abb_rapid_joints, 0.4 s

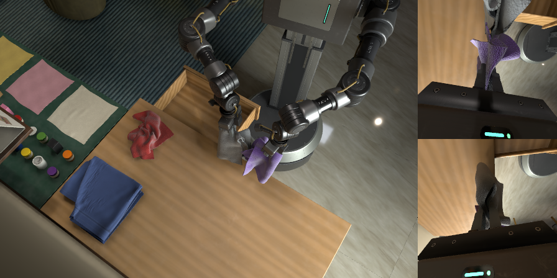R joints 89 19 -94 79 -74 0 64, 609 -119 1050, 10 17 -98, -99 8 -9, 10. L joints 86 2 -87 50 -80 1 30, 639 41 1050, 3 -19 -98, -96 28 -9, 9. Torso joints 874. Base. Camera 1335 120 2482, -41 -20 -89, -38 92 -3
T_ROB_R: MoveAbsJ [88.8,18.8,-94.2,78.5,-73.8,-0.1,64.2], vmax, fine, tool0;
T_ROB_R: g_MoveTo 9.9;
T_ROB_L: MoveAbsJ [86.0,2.3,-87.0,49.6,-80.2,1.4,30.3], vmax, fine, tool0;
T_ROB_L: g_MoveTo 8.7;
Set_torso [873.8];
Set_base [0.0,0.0,0.0];

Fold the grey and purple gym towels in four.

T_ROB_R: MoveAbsJ [89.4,18.6,-94.7,78.4,-73.9,0.9,64.5], vmax, fine, tool0;
T_ROB_R: g_MoveTo 5.2;
T_ROB_L: MoveAbsJ [86.7,1.8,-87.7,48.7,-80.9,2.7,30.2], vmax, fine, tool0;
T_ROB_L: g_MoveTo 4.3;
Set_torso [873.0];
Set_base [0.1,0.0,0.0];
